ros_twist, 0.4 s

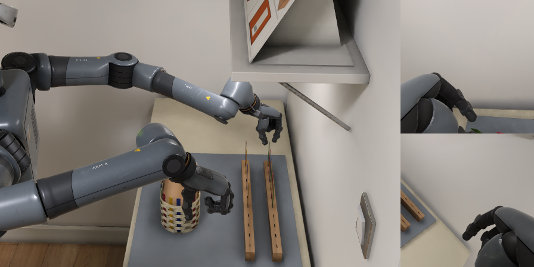R 518 -373 305, 0 0 -100, 100 0 0, 45, tips 17 5 123, 27 88 125, 6 44 74, -13 40 67. L 796 129 138, 6 -3 -100, -89 -45 -4, 4, tips 17 -31 124, 25 -61 125, 6 -44 75, -13 -40 67. Base. Camera 332 -1339 1134, 14 83 -54, 99 -17 0

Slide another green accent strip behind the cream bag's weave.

right_twist: {linear: {x: 0.000, y: 0.000, z: 0.000}, angular: {x: 0.00, y: 0.00, z: 0.00}}
right_gripper: {position: 0.045}
right_thumb: {thumb_x: 0.000, thumb_y: 0.000, thumb_z: 0.000}
right_index: {index_x: 0.000, index_y: 0.000, index_z: 0.000}
right_middle: {middle_x: 0.000, middle_y: 0.000, middle_z: 0.000}
right_ring: {ring_x: 0.000, ring_y: 0.000, ring_z: 0.000}
left_twist: {linear: {x: 0.000, y: 0.001, z: -0.024}, angular: {x: 0.00, y: 0.00, z: 0.00}}
left_gripper: {position: 0.000}
left_thumb: {thumb_x: 0.001, thumb_y: -0.010, thumb_z: 0.000}
left_index: {index_x: -0.001, index_y: 0.014, index_z: -0.001}
left_middle: {middle_x: 0.000, middle_y: -0.001, middle_z: 0.001}
left_ring: {ring_x: 0.000, ring_y: -0.001, ring_z: 0.000}
cmd_vel: {linear: {x: 0.000, y: 0.000}, angular: {z: 0.000}}
